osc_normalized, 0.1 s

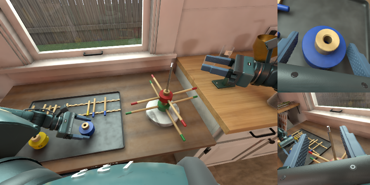R 543 -55 376, 19 98 -7, 98 -19 0, 56. L 314 377 44, 40 -69 -60, -86 -51 0, 88. Base. Head 21 45. Camera 105 29 613, 66 25 -71, 36 -93 0

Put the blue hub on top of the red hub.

[0.000, 0.000, 0.000, 0.000, 0.000, 0.000, -0.02, 0.000, 0.000, 0.000, 0.000, 0.000, 0.000, 0.01, 0.000, 0.000, 0.000, 0.000, 0.000]
